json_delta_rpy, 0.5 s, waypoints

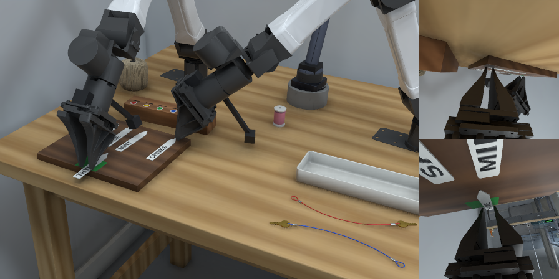R 563 -186 29, 67 13 -73, -18 98 1, 20. L 369 -113 28, 33 -71 -62, 91 40 3, 10. Camera 1145 485 556, -73 -49 -48, -57 82 2

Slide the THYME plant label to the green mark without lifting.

{"right": {"position": {"x": 3.8, "y": -2.4, "z": 0.2}, "rotation": {"roll": -0.5, "pitch": 1.6, "yaw": -0.9}, "grip": 0.33}}
